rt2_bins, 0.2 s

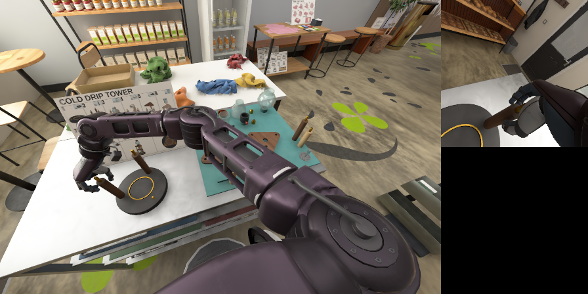R 470 203 956, 0 0 -100, -27 96 0, 30, tips 13 18 104, 20 61 105, 5 61 105, -8 33 54, -18 33 49. Base. Head -28 52. Camera 119 -37 1395, 55 -29 -78, -46 -89 0

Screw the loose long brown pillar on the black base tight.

0 127 128 128 128 129 178 187 128 130 128 128 126 128 128 126 128 128 128 129 128 128 128 128 128 128 128 128
